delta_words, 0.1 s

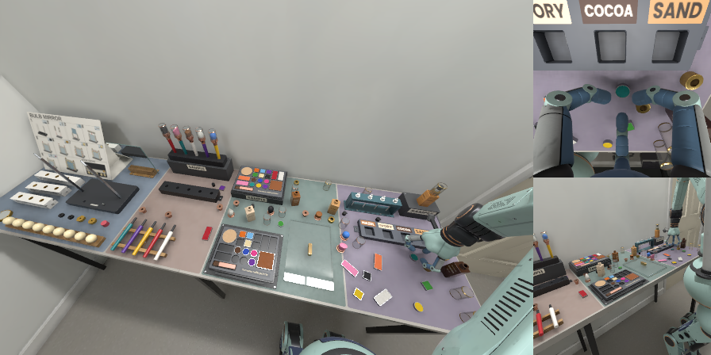R 559 675 218, 0 100 0, 75 0 -66, 32, tips 0 -25 133, 20 12 132, -21 12 132. Base. Camera 713, 0 75 66, 100 0 0

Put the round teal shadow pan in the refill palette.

R down 2 close 8t500505497i497498498m504498498 B500500500
